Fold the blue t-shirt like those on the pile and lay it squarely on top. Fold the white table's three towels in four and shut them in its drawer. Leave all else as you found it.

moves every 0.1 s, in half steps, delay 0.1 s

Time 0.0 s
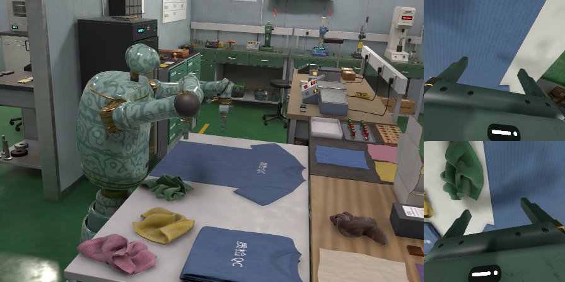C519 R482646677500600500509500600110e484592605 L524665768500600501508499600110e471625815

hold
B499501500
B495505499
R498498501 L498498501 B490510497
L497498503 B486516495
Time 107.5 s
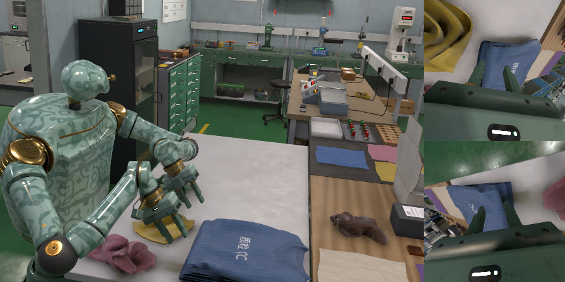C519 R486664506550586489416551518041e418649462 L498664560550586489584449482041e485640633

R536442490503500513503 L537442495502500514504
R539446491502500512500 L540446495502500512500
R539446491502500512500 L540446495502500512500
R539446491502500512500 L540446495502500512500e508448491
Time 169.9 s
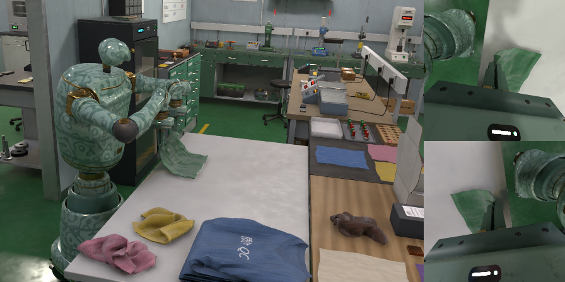C519 R451665689501600500402501521004e425626624 L463665746501600500598499479004e468625816

hold
hold
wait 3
R504502499 L506500500
R512504495499500498500 L514504498499500498500
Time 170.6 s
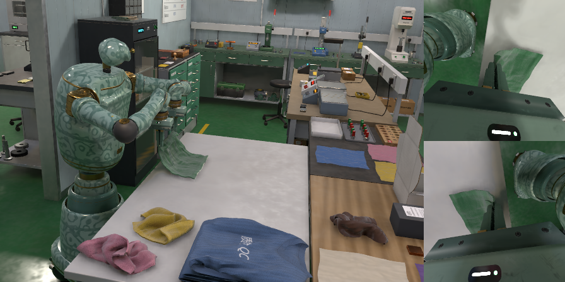C519 R450665689500600500402500521004e425626624 L462665746500600500598500479004e468625816

R520506493499500496500 L523508496499500496500
R528510490499500496500 L529510494499500496500
R534514487499500493500 L535512492499500493500
R538516489498500491500 L538516492498500491500
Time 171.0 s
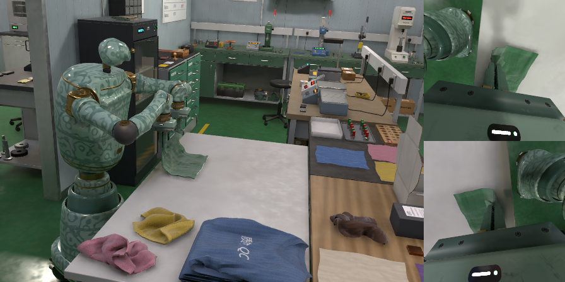C519 R456668687504600499402504521004e425629624 L469668744504600499598496479004e467628816

R538518489498500491500e498530507 L539520493498502491500
R538522492498500491500 L540522495498502491500e495534494
R538524492497502490500 L542524494499500490500e495536494
R539522491498502488500 L539524493498500488500
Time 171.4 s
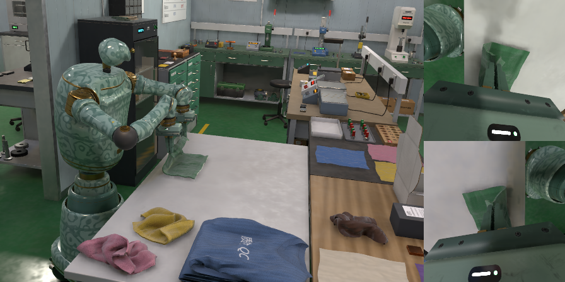C519 R463672686509600498403509521004e425634625 L476672743509600498597491479004e467632815

R536522490498502488500 L539524493498500488500
R535526492498502488500 L537524495498502488500
R535528492497500487500 L536528493497502487500
R533530493496500485500 L535530494497500484500
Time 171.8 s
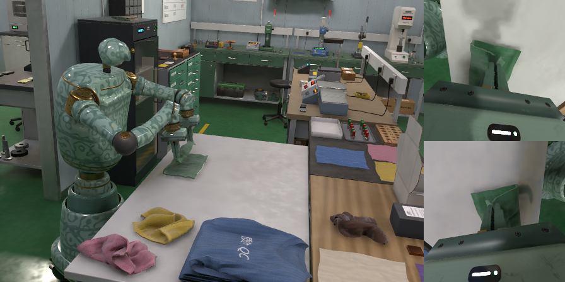C519 R471677684516599496404516522004e424640627 L484677741516599496596484478004e466639813

R533530493497502484500 L535530494497500484500
R532530491497502484500 L535530494497500484500
R530530493497502484500 L535530494497500484500
R529530494497500484500e485540513 L530530495497502484500
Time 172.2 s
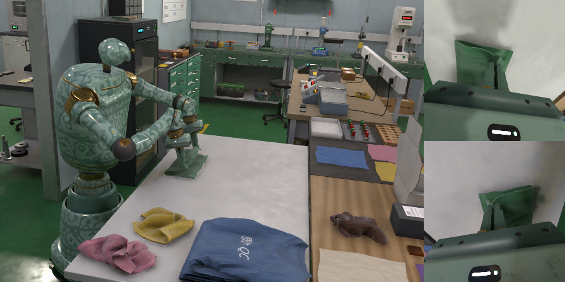C519 R479684682527596494406527522004e422649630 L492684739527596494594473479004e462648812

R526530494496500483500e483540511 L529530497497500484500
R522528495496500483500 L524530498497500484500
R515528496497500487500 L516530497497500487500
R507526499 L507526499498500491500e483528501
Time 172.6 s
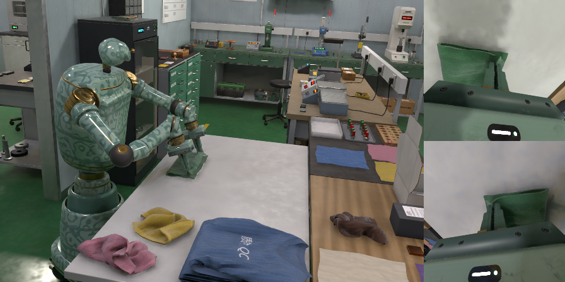C519 R483690681536593492409536521004e419655631 L497690739535593492591464479004e460653812

R500522500499500496500 L501522502
R497516500 L497516503500500497500
R497508500 L497508503
L498502501
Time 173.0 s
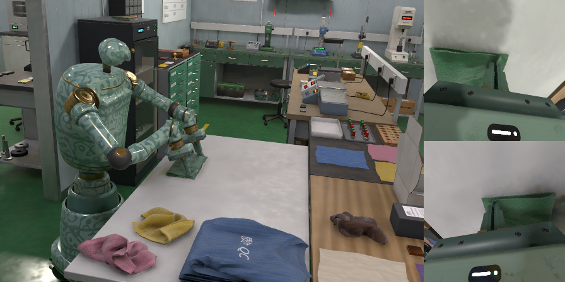C519 R484694681538592492410539521004e417658632 L497694739537592491590462479004e458657812

hold
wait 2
R500496500500500500510 L501496502500500500510
R502494499500500503514 L503494500501500502514
R502494499501500504500 L503494500501500504500
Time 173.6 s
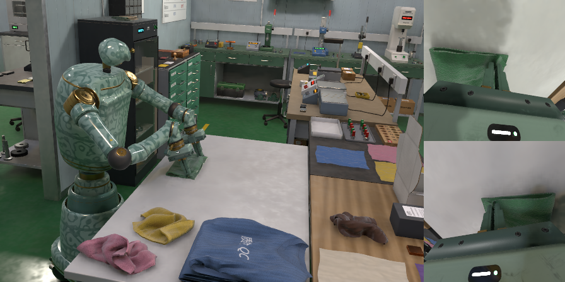C519 R484694681537592492410538521017e417658632 L497694739537592491590462479018e458657812

R503494500501500504508 L502494499501500504508
R503492500501500504500 L502494499501500504500
R503492500501500504500 L502494499501500504500
hold
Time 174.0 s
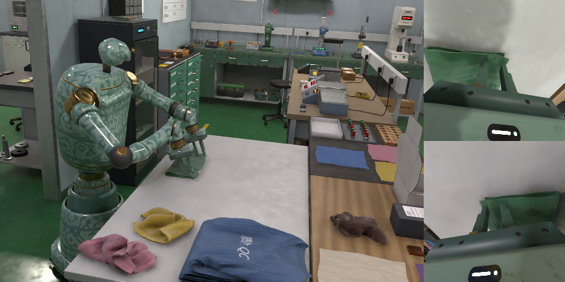C519 R484693681535594492409535521026e419657632 L498693739534594492591465479026e458656811

hold
hold
R496486501500500503503 L496486501500500503503
R494472502501500507507 L493472501502500506507
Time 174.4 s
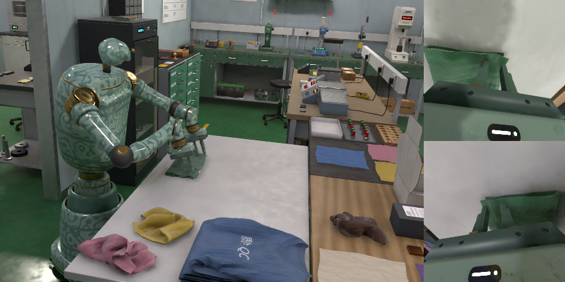C519 R485693681533594492408534521026e419656633 L498693739533594492592466479026e459655811

R491454502503500510500 L491452502503500510500
R488442502503500513500 L488440502503500513500
R483434501503500516500 L484434506503500516500
R477434501503500516500 L478436508503500516500
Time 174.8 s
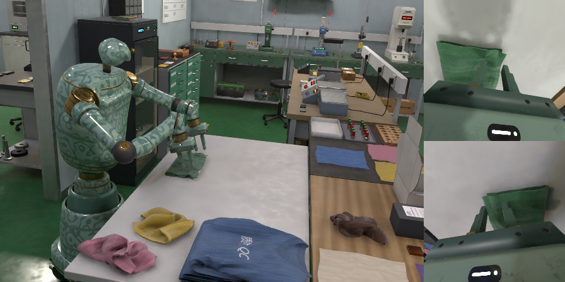C519 R483684681527596494406528522033e423650632 L497684739527596494594472478033e462649810

R473436499503498516500 L473436512504500517500
R472436498504498517503 L471436512504498517503
R470436499504498517500 L472436513504498517500
R470436499504500517500e511440491 L472436513504498517500
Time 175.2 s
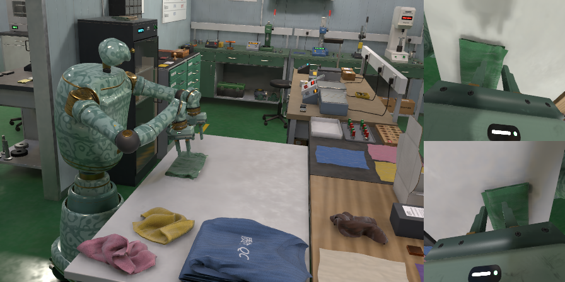C519 R478671681516599496404516522036e426637629 L492671741516599496596484478036e467636811

R470436499503500516500 L472436513504498517500
R473438499503498516500 L471438512503500516500
R477450501502498514500 L476450509503500513500
R483464501501500510500 L484464509502500509500
